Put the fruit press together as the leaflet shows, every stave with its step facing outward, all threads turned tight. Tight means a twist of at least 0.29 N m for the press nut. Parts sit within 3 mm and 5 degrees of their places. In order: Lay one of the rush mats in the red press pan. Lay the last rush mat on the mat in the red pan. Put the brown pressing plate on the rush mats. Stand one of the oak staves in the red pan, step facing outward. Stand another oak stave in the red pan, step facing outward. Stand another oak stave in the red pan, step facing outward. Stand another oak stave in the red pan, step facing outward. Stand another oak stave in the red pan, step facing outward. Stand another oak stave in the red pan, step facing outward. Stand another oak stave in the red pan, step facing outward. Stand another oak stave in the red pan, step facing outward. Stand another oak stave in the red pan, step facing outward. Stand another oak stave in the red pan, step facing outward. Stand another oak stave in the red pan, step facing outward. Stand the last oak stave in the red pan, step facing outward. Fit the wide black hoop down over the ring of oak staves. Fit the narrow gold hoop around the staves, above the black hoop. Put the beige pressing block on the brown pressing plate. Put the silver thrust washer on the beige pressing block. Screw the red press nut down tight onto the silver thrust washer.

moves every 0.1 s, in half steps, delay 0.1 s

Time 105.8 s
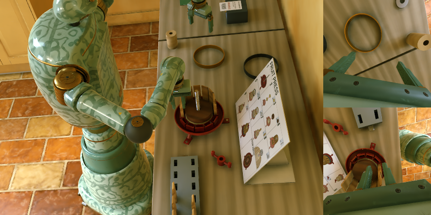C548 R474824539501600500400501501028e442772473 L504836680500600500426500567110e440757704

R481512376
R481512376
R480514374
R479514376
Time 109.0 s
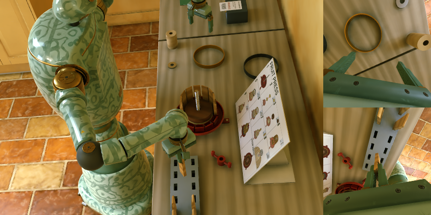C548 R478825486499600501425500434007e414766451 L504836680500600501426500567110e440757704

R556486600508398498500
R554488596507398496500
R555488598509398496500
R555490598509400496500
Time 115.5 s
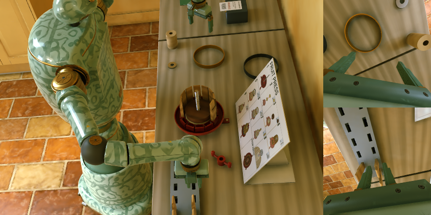C548 R484834453500600499600500497028e413762450 L504836680500600500426500567110e440757704

R492550479
R497550495
R500536500
R500514500
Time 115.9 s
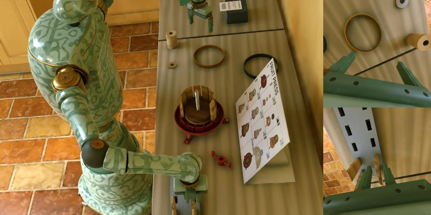C548 R483845447500600499600500499028e413766450 L504836680500600501426500567110e440757704

hold
hold
hold
R500500500500500500472
hold
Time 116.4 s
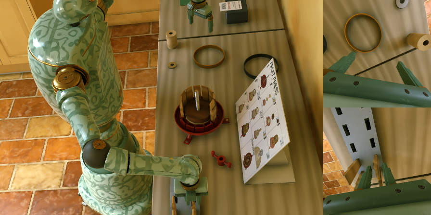C548 R483847447500600499600500499028e414767451 L504836680500600501426500567110e440757704

hold
hold
R498498501
R498482501
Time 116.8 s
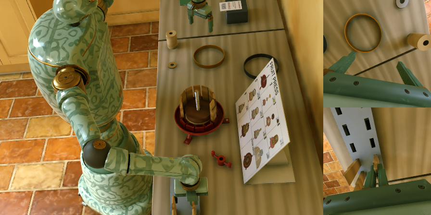C548 R483847447500600499600500499007e414767451 L504836680500600501426500567110e440757704

R500458500
R499440503
R499434507500498500500
R499440525500496500500
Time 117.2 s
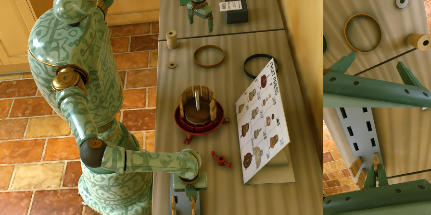C548 R483837447501600499600499499007e412765450 L504836680500600501426500567110e440757704

R497452548502494499500
R497462580502490499500
R497468606504484498500
R496474623504482498500
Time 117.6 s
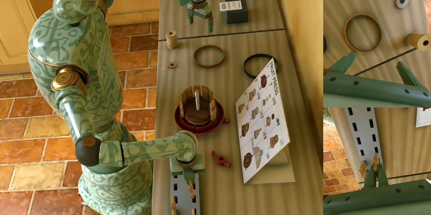C548 R482827460502600500600498506007e410761449 L504836680500600501426500567110e440757704

R497480629505480497500e525488510
R498486631505478497500e530488512
R497488629505478497500e539494516
R495490630505478497500e546496522
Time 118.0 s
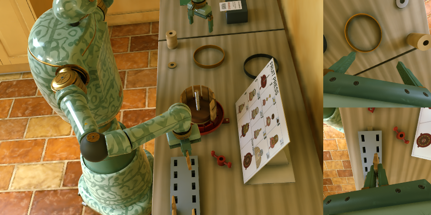C548 R480824488504600503598496521007e414759451 L504836680500600501426500567110e440757704

R496488631505478497500
R495492630505478497500
R497492629504478496500
R497496629504480496500
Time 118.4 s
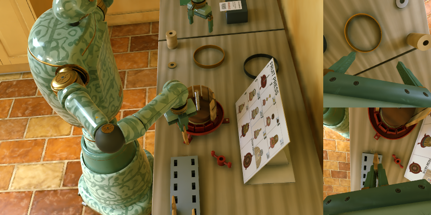C548 R478821515505600506593493536007e425758457 L504836680500600501426500567110e440757704

R497504629504482496500
R497514606504486496500
R497524580504490498500
R497536557502494499500
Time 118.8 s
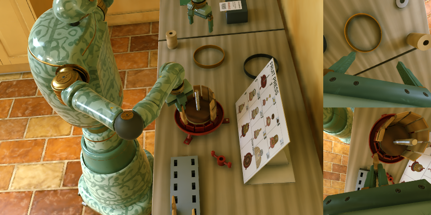C548 R477823540507599509588489547007e439759469 L504836680500600501426500567110e440757704

R499542543
R500530527
R498510510502500499500
R498500501
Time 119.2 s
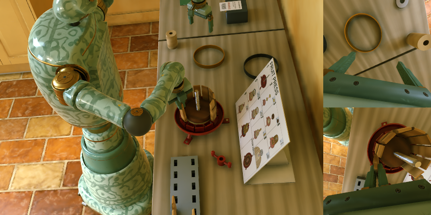C548 R477830548507599510587489549007e445763476 L504836680500600501426500567110e440757704

hold
R500500500
R500502500
R500506500
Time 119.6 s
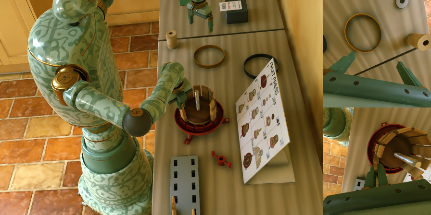C548 R477830548507599510587488549007e445763476 L504836680500600501426500567110e440757704

R502506499
R500506500
R498504496
R496502493
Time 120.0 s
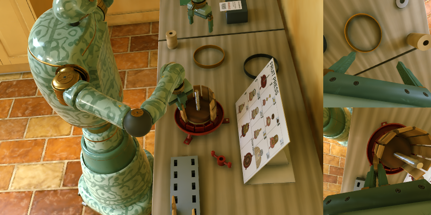C548 R477831548507599510587488549007e445764476 L504836680500600501426500567110e440757704

R497504495497502504500
R503504501494500505500
R504502504489500505500
R503502505489500505500
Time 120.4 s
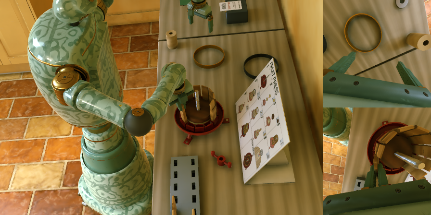C548 R477832548505600508587492549007e446764476 L504836680500600501426500567110e440757704

R503504505491500504500
R504504504493500504500
R503502505493500504500
R503504505495500503500
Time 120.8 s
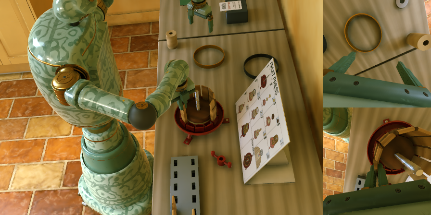C548 R478833549502600502587498549007e449763482 L504836680500600501426500567110e440757704

R502508504
R501510502
R500510500
R498510501
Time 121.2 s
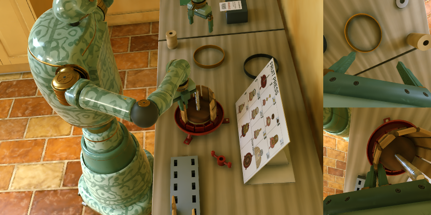C548 R478835550501600500587500549007e451763484 L504836680500600501426500567110e440757704

R498510501
R500510500
R500506500
hold
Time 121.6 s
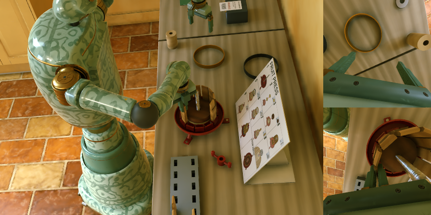C548 R478837550501600500587499549007e451765484 L504836680500600501426500567110e440757704

hold
R500500500
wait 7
R500500500500500500518
hold
hold
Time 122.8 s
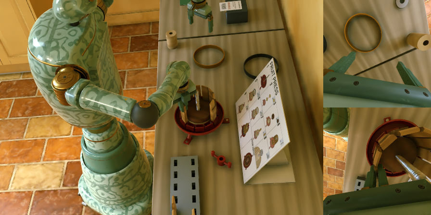C548 R478837550501600500587500549009e451765484 L504836680500600501426500567110e440757704

hold
R497496499
R498478501
R500456500500502500500
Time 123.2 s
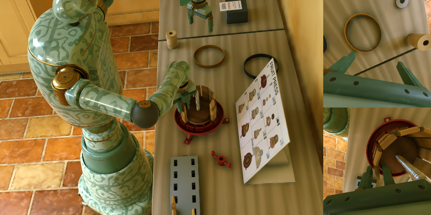C548 R478836550501600500587500549025e451765484 L504836680500600501426500567110e440757704

R498448492500510500500
R497452479500520500503
R492462453500540500500
R485476425500562500500
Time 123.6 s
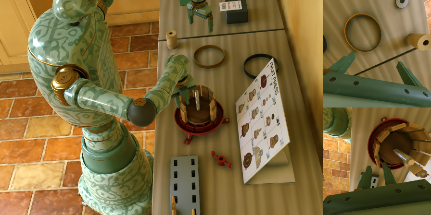C548 R478825545501600500594499534028e447758479 L504836680500600500426500567110e440757704

R483488406500580500500
R482496400500590500500
R483502402498594501500
R483506408498596501500
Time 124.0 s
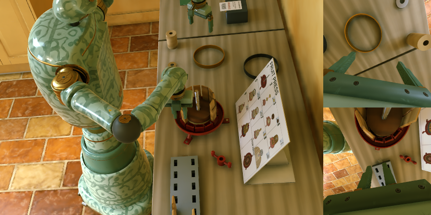C548 R475824526501600500598499479028e438759467 L504836680500600500426500567110e440757704

R484508414498596501500
R485508416500594500500
R486508418500594500500
R487508419498596501500
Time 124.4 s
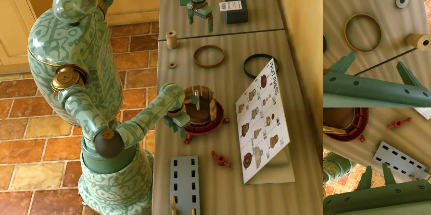C548 R473825507501600500559499419028e424763456 L504836680500600500426500567110e440757704

R485508420498596501500
R485508420500596500500
R486508418500596500500
R485508416498596501500
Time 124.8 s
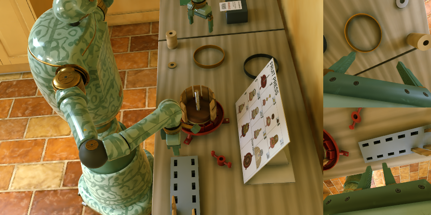C548 R471827490501600500491500400028e411765450 L504836680500600500426500567110e440757704

R484510414498596501500
R484510414500594500500
R484512410500596500500
R484516405498594501500
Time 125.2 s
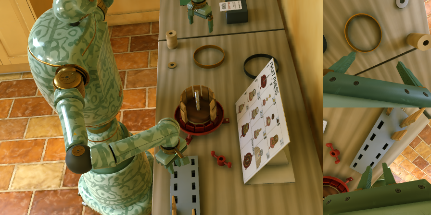C548 R468829471501600500427500432028e401766446 L504836680500600500426500567110e440757704

R484526403498590501500
R484534410497580499500
R488540435497560499500
R493544463500538500500
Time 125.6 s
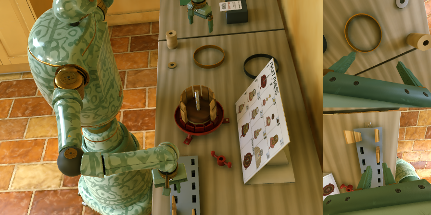C548 R466836451500600499401500489028e394767445 L504836680500600500426500567110e440757704

R497548486500518500500
R500548496
R500532500
hold
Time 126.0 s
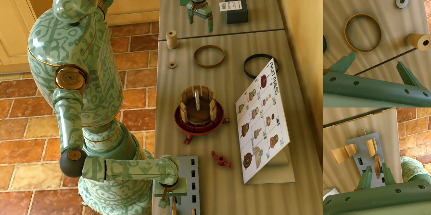C548 R465846447500600500400500501028e395769445 L504836680500600501426500567110e440757704

R498500501
hold
R500500500500500500472
hold
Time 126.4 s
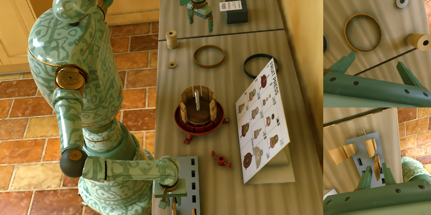C548 R465847448500600499400500501028e396769445 L504836680500600501426500567110e440757704

hold
hold
R498496501
R498476501
R500452500
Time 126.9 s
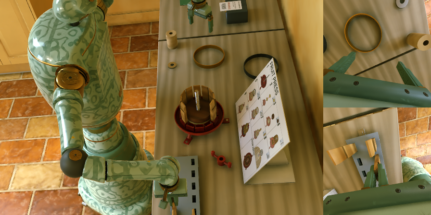C548 R465847448500600500400500501007e396770445 L504836680500600501426500567110e440757704

R501440502500498500500
R502438508500494500500
R509446527500484500500
R519452548502472499500
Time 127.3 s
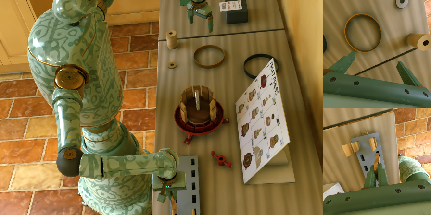C548 R465835448500600499400500499007e394767445 L504836680500600501426500567110e440757704

R534460577504454500500e536492505
R543470601504438500500e554492509
R550478614504428498500
R549482617505420497500
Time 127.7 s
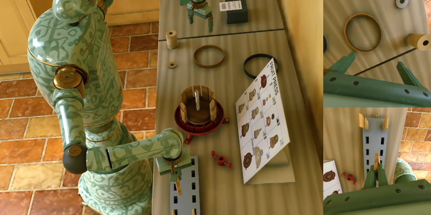C548 R472826464501600501406501466007e401765446 L504836680500600501426500567110e440757704

R549484618507414496500
R549488617506412495500
R547490617505412493500
R548488619505412493500
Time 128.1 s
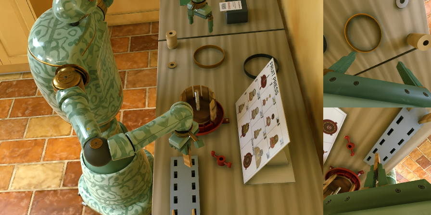C548 R482823490500600505444504417007e417766452 L504836680500600501426500567110e440757704

R549488618505414493500
R549492617505418493500
R548498615505424493500
R546504611505432491500
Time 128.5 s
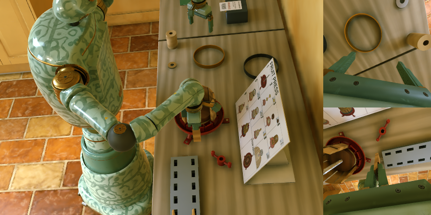C548 R491821516500600508506508401007e435765465 L504836680500600501426500567110e440757704

R538516591505448491500
R528528566504464494500
R522538545503480496500
R518538531502492499500
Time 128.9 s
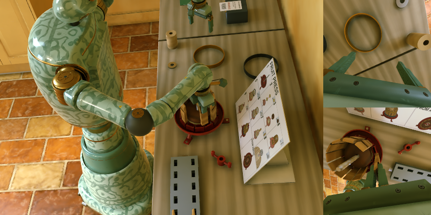C548 R499824536501599511545509411007e447766479 L504836680500600501426500567110e440757704

R511526517
hold
hold
hold
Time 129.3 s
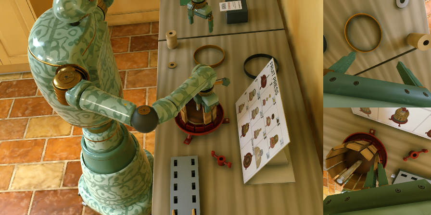C548 R502830541500599511549510413007e450769483 L504836680500600501426500567110e440757704

hold
R500504500
R500508500499500498500
R498506496
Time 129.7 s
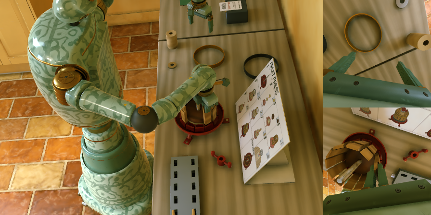C548 R502831541501599511549510413007e450770483 L504836680500600501426500567110e440757704

R496502493
R496502496497500499500
R498502501493500499500
R498504505487500502500
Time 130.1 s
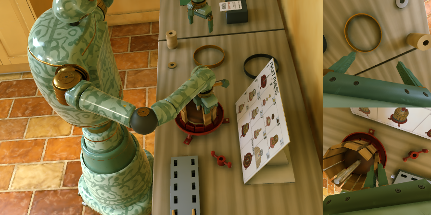C548 R501831540502599511549508413007e450770483 L504836680500600500426500567110e440757704

R499506507487500502500
R499506507489500501500
R499502507491500500500
R499502507491500500500
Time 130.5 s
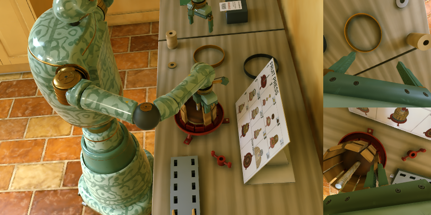C548 R501832542502600503549502413007e452769486 L504836680500600501426500567110e440757704

R501504506494500501500
R500508504
R498510501
R500512500
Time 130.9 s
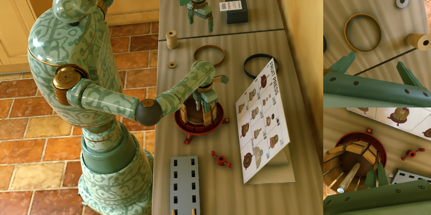C548 R501833543501600499549498413007e453768489 L504836680500600501426500567110e440757704

R500510500
R500510500
R500510500
R498506501
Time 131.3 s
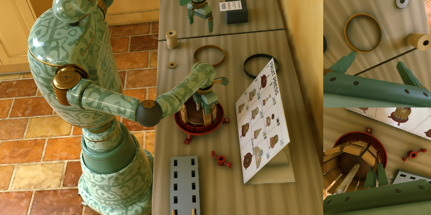C548 R501836543501600499549498413007e453770490 L504836680500600501426500567110e440757704

hold
hold
R500502500500500500518
hold
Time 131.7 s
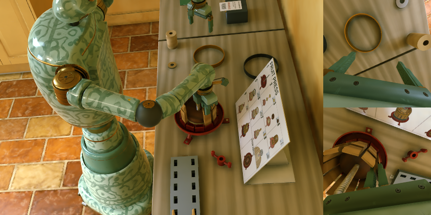C548 R501837543502600499549498413007e453770490 L504836680500600501426500567110e440757704

hold
hold
R498496501
R498474501
